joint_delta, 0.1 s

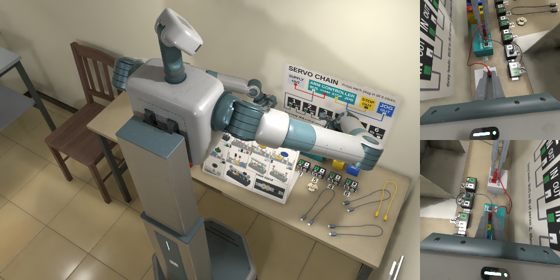R joints 48 56 -79 83 105 -51 -81, 554 -314 87, 2 55 -84, 100 0 2, 11. L joints 52 10 -86 78 69 -49 -28, 555 -155 82, 0 -55 -84, -100 0 -1, 11. Torso joints 926. Base. Camera -663 -660 1528, 52 40 -75, 53 -84 -8

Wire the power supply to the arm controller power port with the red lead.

R495491499486496502496490 L493495499485501508489489 B500500500
